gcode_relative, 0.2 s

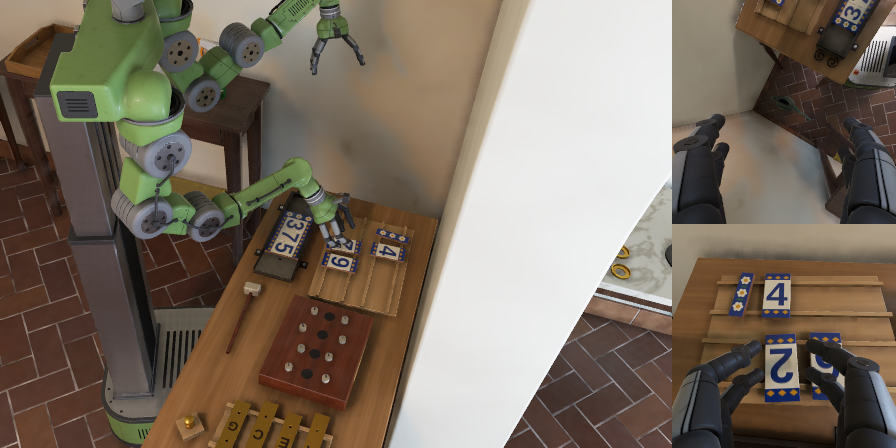R 544 -15 873, 56 -17 -81, -29 -96 -1, 48, tips 18 -32 146, 18 32 147, -18 33 147, -18 -32 147. L 548 427 1161, 19 -17 -97, -98 -9 -18, 126, tips 18 74 147, 18 -74 147, -18 -74 147, -18 74 147. Base. Camera 268 -1269 2209, 14 69 -71, 99 -11 8

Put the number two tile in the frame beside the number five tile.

T1 G91 G1 X8.5 Y0.3 Z-4.4 A-0.2 B0.3 C0.3 S48.3
